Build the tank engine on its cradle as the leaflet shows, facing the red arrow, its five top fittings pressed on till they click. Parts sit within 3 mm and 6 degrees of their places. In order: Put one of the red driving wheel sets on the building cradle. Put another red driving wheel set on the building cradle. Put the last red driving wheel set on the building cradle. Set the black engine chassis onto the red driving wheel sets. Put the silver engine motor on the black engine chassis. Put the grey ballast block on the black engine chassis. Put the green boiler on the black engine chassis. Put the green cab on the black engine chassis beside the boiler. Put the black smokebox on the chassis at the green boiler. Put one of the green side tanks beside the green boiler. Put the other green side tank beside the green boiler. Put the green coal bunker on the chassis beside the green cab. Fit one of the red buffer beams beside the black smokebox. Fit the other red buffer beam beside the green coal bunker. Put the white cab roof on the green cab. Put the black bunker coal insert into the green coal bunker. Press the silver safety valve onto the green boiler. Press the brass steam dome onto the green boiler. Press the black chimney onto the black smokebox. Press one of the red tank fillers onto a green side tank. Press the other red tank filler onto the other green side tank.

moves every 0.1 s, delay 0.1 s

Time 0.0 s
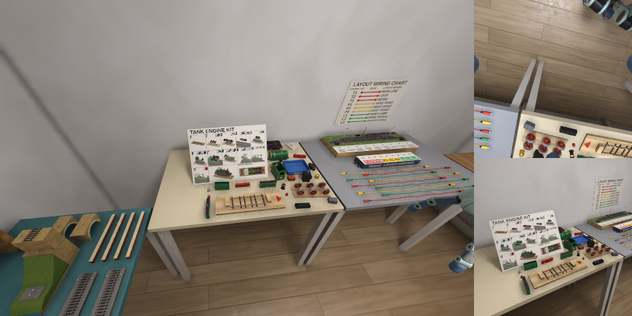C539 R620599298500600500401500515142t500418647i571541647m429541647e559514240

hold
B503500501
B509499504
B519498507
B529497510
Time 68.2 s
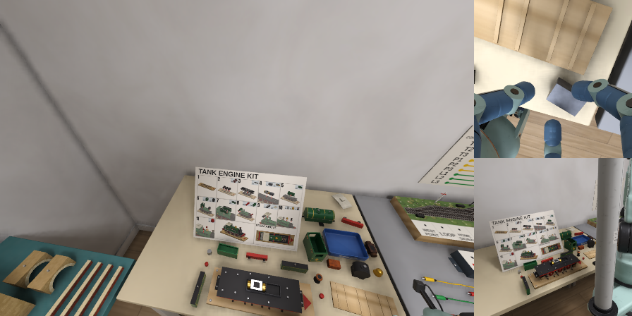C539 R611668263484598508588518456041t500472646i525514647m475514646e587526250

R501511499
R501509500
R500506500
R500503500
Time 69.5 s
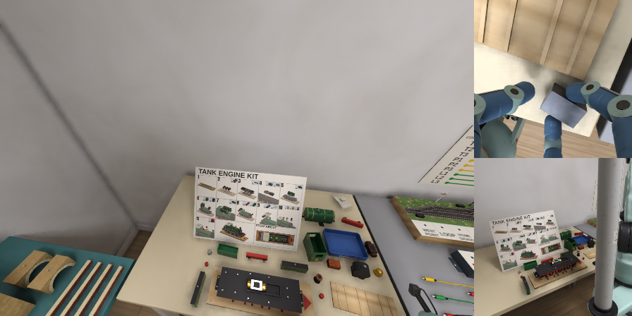C539 R611673263484598508588517456031t500472646i519511649m481511648e591529252

Ri492497498m507497499
hold
Ri493498498
hold
Rm506499498
R499500501500499500500
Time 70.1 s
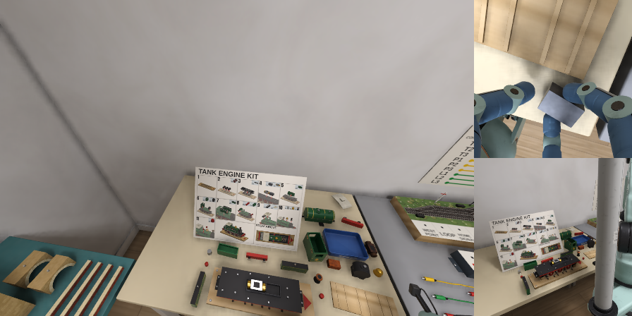C539 R611673263484598508588517456029t500472646i518509649m482509649e591529252

R494496502501494499500
R489491503502488498500
R482488505502480496500
R476487507502473495500
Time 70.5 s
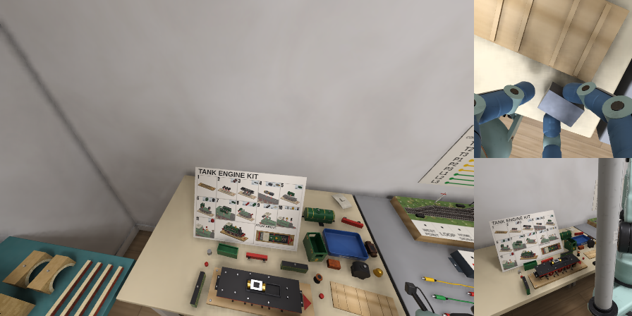C539 R608671264486599507594516468030t500472646i518509649m482509649e585526252

R473487511503468495500
R474486515503464495500
R477486519502462495500
R479487523502463495500
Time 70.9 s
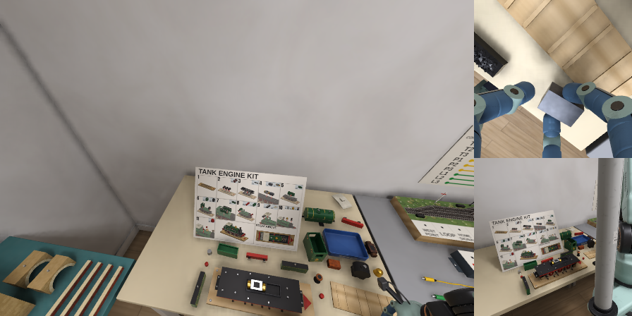C539 R597665269491599505598508519029t500472646i518509649m482509649e573520251

R477488525502463495500
R474488525501462495500
R471488524501463495500
R468489523500463496500
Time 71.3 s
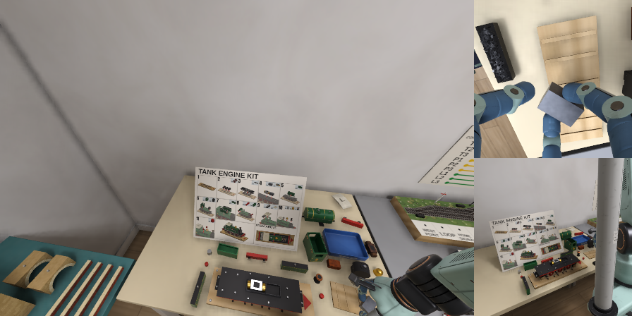C539 R586659280497600504572500569029t500472646i518509649m482509649e562517250

R464490521499462496500
R462490518499463496500
R460489514499463496500
R458490511498463497500
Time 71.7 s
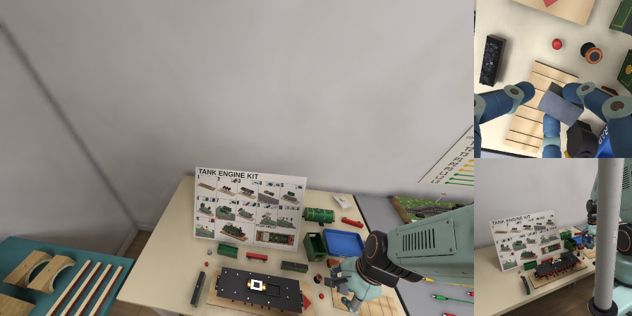C539 R572656288502600502529498596029t500472646i518509649m482509649e556516248

R457490507497463497500
R457490504497462497500
R459491500497463497500
R460492496496463497500
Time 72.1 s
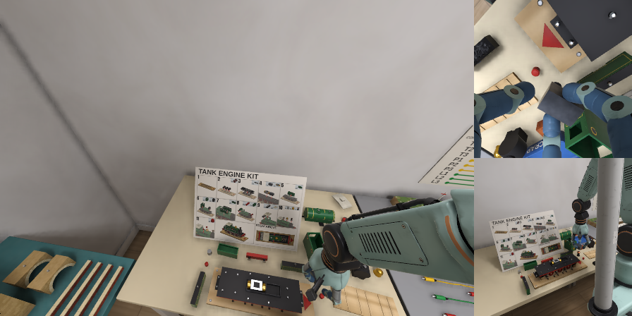C539 R552651291508600501465502594029t500472646i518509649m482509649e549514243

R463495493495463498500
R467498491494463498500
R470501490493465498500
R474502491494467498500
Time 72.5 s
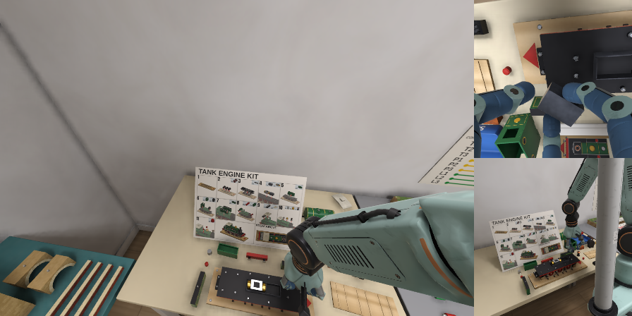C539 R536649288514599499421511560029t500472646i518509649m482509649e545514243

R478503495495472498500
R481504498495477499500
R486505501496483500500
R491504502497489500500
